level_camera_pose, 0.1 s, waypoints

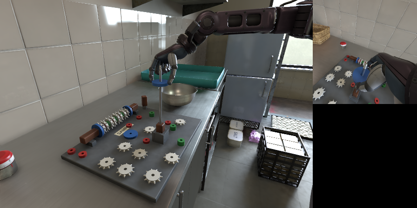R 12 143 509, -21 89 -40, -89 0 46, 30, tips 13 10 105, 13 68 105, 5 38 53, -9 36 47, -18 35 43. Base. Camera 372, 0 40 92, 100 1 0
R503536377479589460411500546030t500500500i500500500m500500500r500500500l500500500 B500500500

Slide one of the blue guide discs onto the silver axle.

R503555377480589459411501546016t501516498i501484498r501499501l500499501 B500501500
